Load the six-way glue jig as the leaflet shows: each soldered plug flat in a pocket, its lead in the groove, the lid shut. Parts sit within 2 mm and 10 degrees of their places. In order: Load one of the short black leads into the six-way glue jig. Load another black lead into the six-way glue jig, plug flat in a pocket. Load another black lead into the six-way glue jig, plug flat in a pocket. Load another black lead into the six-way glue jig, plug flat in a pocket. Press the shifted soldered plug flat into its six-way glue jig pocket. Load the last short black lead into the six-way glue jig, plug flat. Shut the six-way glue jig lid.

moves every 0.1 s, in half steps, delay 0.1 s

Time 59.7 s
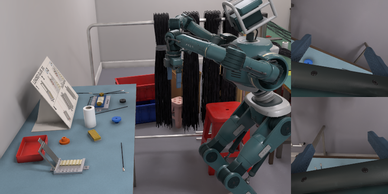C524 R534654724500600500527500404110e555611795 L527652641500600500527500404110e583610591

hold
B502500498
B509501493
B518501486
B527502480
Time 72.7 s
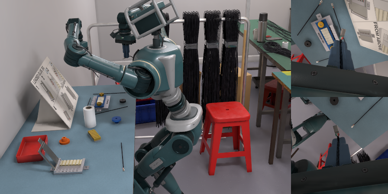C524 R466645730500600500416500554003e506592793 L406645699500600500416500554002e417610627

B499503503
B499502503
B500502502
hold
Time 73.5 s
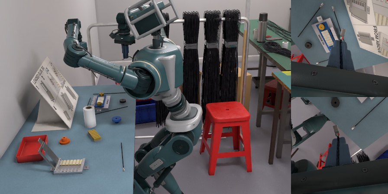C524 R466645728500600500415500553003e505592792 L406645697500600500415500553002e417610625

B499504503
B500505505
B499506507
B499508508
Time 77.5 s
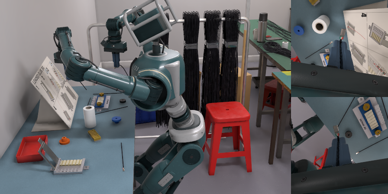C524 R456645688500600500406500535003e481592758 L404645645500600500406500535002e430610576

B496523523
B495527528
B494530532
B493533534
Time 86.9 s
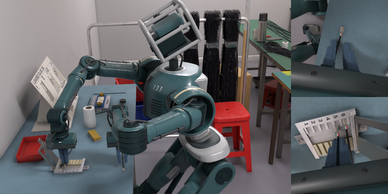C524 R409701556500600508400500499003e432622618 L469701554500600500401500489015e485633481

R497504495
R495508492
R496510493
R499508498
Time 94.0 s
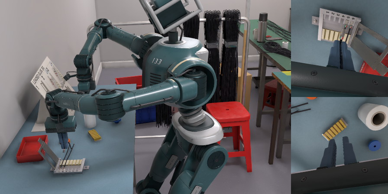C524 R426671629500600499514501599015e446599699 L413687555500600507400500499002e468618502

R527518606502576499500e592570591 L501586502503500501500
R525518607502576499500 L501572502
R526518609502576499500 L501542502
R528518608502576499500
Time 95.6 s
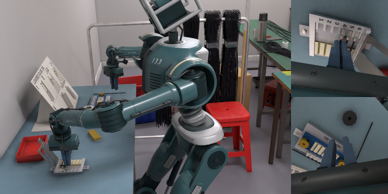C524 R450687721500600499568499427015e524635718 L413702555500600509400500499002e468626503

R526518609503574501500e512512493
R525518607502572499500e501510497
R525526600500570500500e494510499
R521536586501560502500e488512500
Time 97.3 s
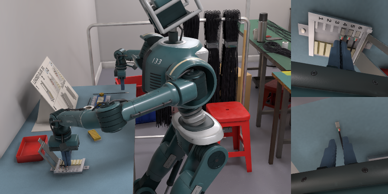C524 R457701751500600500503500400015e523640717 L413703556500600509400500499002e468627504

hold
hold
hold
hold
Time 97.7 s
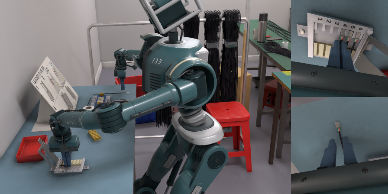C524 R457701751500600500503500400015e523640717 L413704556500600509400500499002e468627504

L500500500500500500510
L500500500500500500505
L500496500
L497484502
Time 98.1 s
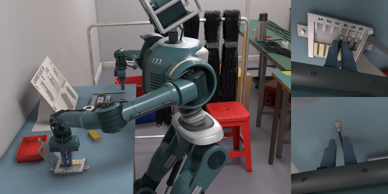C524 R457701751500600500503500400015e523640717 L413704556500600509400500499006e468627504

L499466506497500499500
L499442510493500500500
L500432514488500500500
L500436514488500500500e489454516
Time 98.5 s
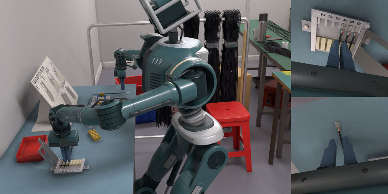C524 R457701751500600500503500400015e523640717 L413695557500600505400500499005e466621505

L501452509493500500500
L500476504
L501494502499500498500
hold
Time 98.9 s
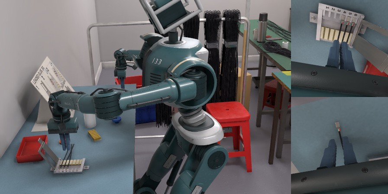C524 R457701751500600500503500400015e523640717 L413687559500600500400500499005e465617507

hold
R501516497500502500500
R500530496501504502500
R501532497
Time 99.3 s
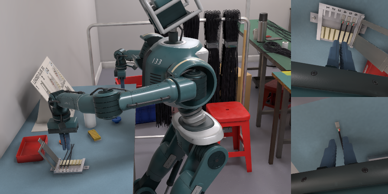C524 R457703750501600500502500400015e523641716 L413687559500600500400500499005e465617507

R499522498
R500512500
hold
hold
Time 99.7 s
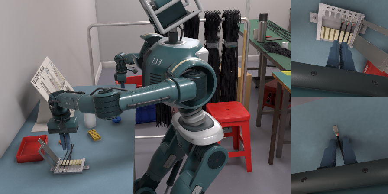C524 R457707750500600500502500400015e523641716 L413687559500600500400500499005e465617507

R500502500500500500485
hold
hold
hold
hold
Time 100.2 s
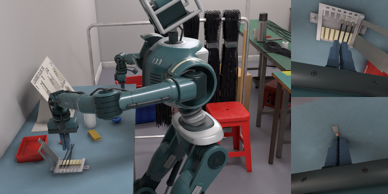C524 R457707750500600500502500400003e523641716 L413687559500600500400500499005e465617507

hold
R501472502e503496501 L521494480
R501442502e506490501 L544488458
R501420497 L568482439
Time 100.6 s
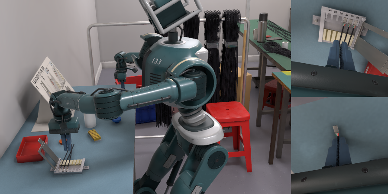C524 R457701750500600500502500400003e524640716 L417686555500600500400500499005e468615501

R499414498 L580480428
R498410501e496476509 L586478422
R496408500499496498500e494478509 L588478421
R483402496500484500500e483466515 L589478423
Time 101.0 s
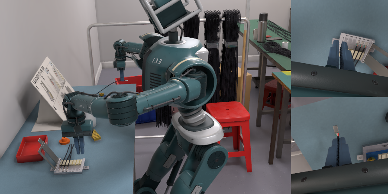C524 R457682750500600500502500400003e524635718 L435681539500600500400500499005e483611482

R470398493500472500500e479440520 L589478423
R457394487500458500500e470414524 L588478421
R447398476498446501500e463406521 L588478421
R445414450498436501500 L588478421
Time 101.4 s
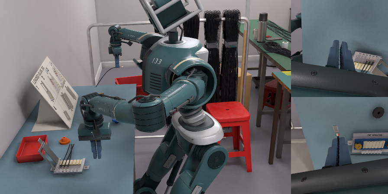C524 R448660747499600500532500405003e518619722 L454676522499600500400499499005e504609467

R446436425498428501500 L587478424
R452460405498424501500e479440501 L574480434
R461478392498424501500e482450502 L558486449
R464490383500424500500 L533494470
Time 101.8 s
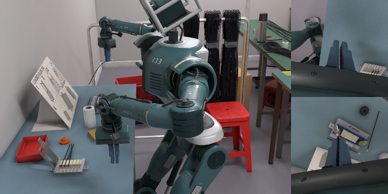C524 R438650728499600499577500436003e512609723 L470672509499600500400499499005e527609461

R463494381498422501500
R465498380497424499500
R467498379497424499500e436508503
R468496381500424500500e425512500
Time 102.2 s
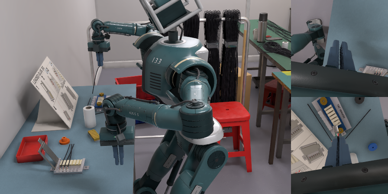C524 R430649702500600498599500488003e501610724 L471672507500600500400500499005e529610461

R466496382498424501500e414512495 L500498500
R466496382497424499500
R468496381499424498500
R467496379500424500500
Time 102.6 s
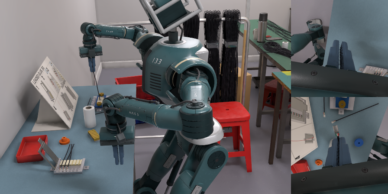C524 R423648677502600498590499544003e481612721 L471672507500600500400500499005e529610461

R466496382498426501500
R466498382497424499500
R469500383499424498500e392504438 Le498500501
R475504381500424500500e400502431
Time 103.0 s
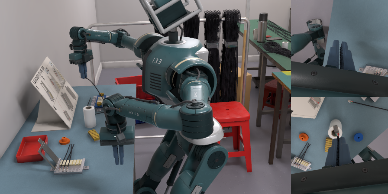C524 R417647651504600499552499585003e456614710 L471672507500600500400500499005e529610461

R481506380498424501500e407504424
R486512379498424501500e418508415 Le503494501
R490516379498424501500e425500410
R497522379500424500500e434492409
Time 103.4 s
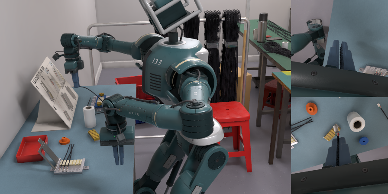C524 R413649625504600501497499600003e438615692 L471672507500600500400500499005e529609461

R502526379499426498500e440490405 Le502502499
R503530380499426498500
R503530380498424501500
R504530379498424501500
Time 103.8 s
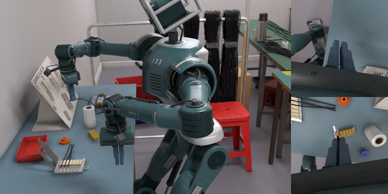C524 R414655599504600503444500583003e427615670 L471672507500600500400500499005e529609461

R504530379500424500500
R503530380500424500500
R503530380499424498500
R503530380500426500500
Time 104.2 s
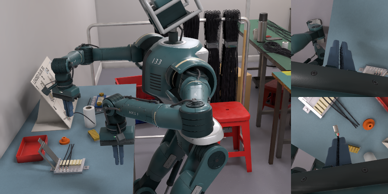C524 R415661573503600505408500540003e423617644 L471672507500600500400500499005e529609461

R501536386498430501500
R501556415498446501500
R500578451500468500500
R497588481500486500500
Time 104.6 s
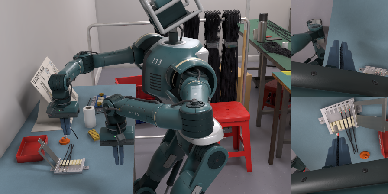C524 R416673554500600506400500501003e426621625 L471672507500600500400500499005e529609461

R498590497503496501500
R498590504
R500590504
R500582504
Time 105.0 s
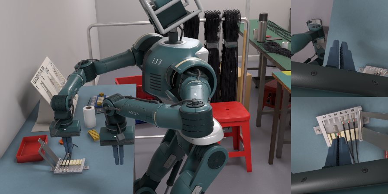C524 R416692554500600508400500499003e428630624 L471672507500600500400500499005e529609461

R499570503503500501500
R499540503
R500514500
hold
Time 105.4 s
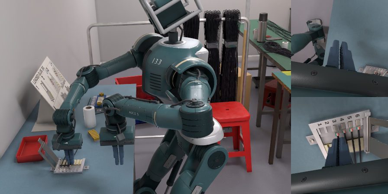C524 R415702554500600509400500499003e430634622 L471672507500600500400500499005e529609461

hold
hold
hold
hold
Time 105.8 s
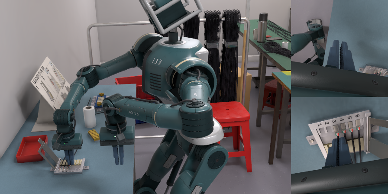C524 R416702554500600509400500499003e430634622 L471672507500600500400500499005e529609461

R500502504
R501506506
R500508504
R500508500
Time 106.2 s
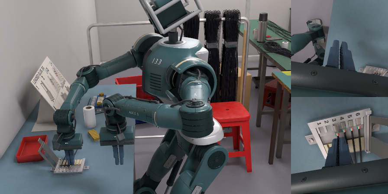C524 R416703555500600509400500499003e430635623 L471672507500600500400500499005e529609461

R500508500
R500508500
hold
hold
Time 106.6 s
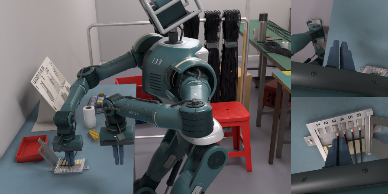C524 R416704555500600509400500499003e430636623 L471672507500600500400500499005e529609461

hold
hold
R500500500500500500510
R500500500500500500505
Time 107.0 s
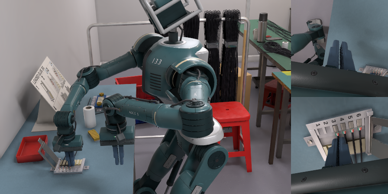C524 R416704555500600509400500499005e430636623 L471672507500600500400500499005e529609461

R500496500
R496488500
R499474503497500499500
R500450507493500500500
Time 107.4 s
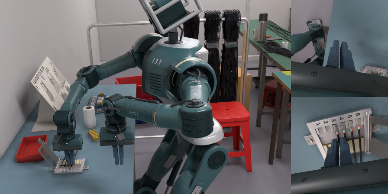C524 R416701555500600508400500499005e429634624 L471672507500600500400500499005e529609461

R500434512490500499500
R500434514488500500500
R500446512490500499500
R500470504
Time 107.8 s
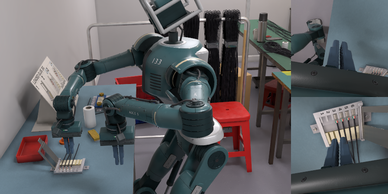C524 R416688558500600500400500499005e426629632 L471672507500600500400500499005e529609461

R500490500
hold
hold
R503498531500508500510
